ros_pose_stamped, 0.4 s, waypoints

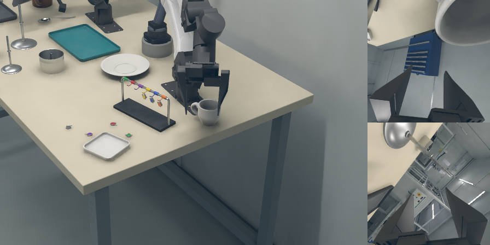R 351 -307 947, 96 24 -17, -9 79 60, 75. L 143 517 915, 42 69 -59, -84 53 2, 75. Camera 837 1608 1696, -43 -73 -53, -87 49 3
right_pose: {position: {x: 0.3511, y: -0.3067, z: 0.9470}, orientation: {x: 0.156, y: 0.747, z: 0.283, w: 0.581}}
right_gripper: {position: 0.0750}
left_pose: {position: {x: 0.1428, y: 0.5168, z: 0.9151}, orientation: {x: -0.426, y: 0.784, z: 0.227, w: 0.391}}
left_gripper: {position: 0.0750}

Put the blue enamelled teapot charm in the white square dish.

left_pose: {position: {x: 0.1476, y: 0.5139, z: 0.9200}, orientation: {x: -0.418, y: 0.798, z: 0.215, w: 0.378}}
left_gripper: {position: 0.0728}
